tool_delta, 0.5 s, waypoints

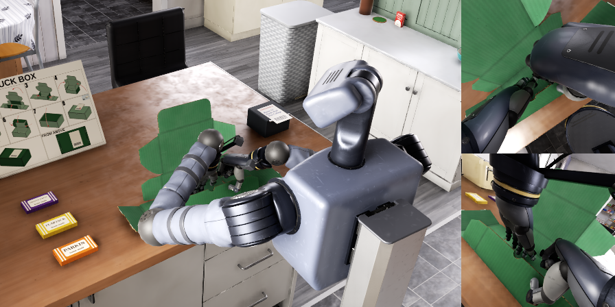R 40 1128 1455, -33 94 -4, -76 -24 60, 10, tips 17 17 107, 21 42 63, 6 44 74, -10 40 66, -21 39 59. L 15 1140 1376, 29 86 -42, 49 -51 -71, 27, tips 55 -104 74, 27 -143 96, 4 -149 106, -18 -145 97, -40 -123 85. Base. Camera 2129, 3 57 82, 100 -6 0

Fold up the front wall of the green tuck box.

R477534532498503501498t499502499i500500501m500500499r500500500l500500500 L498499513490500500485t502501501m500516513r500499499l500501500 B500500500
